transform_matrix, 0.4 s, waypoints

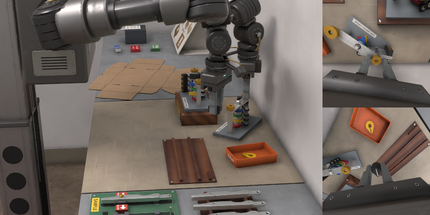R 499 -127 136, -1 0 -100, -58 -82 0, 26. L 628 57 111, 0 0 -100, 21 98 0, 33. Base. Camera 269 -1597 730, 4 93 -37, 100 -5 -2
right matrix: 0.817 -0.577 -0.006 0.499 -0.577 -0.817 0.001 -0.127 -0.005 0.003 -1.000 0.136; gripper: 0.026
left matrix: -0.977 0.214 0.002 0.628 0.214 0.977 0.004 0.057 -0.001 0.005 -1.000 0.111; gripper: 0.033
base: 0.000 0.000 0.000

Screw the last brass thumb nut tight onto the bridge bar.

right matrix: 0.822 -0.570 0.003 0.500 -0.570 -0.822 0.003 -0.127 0.000 -0.004 -1.000 0.136; gripper: 0.000
left matrix: -0.927 -0.376 -0.003 0.627 -0.376 0.927 0.003 0.058 0.001 0.003 -1.000 0.112
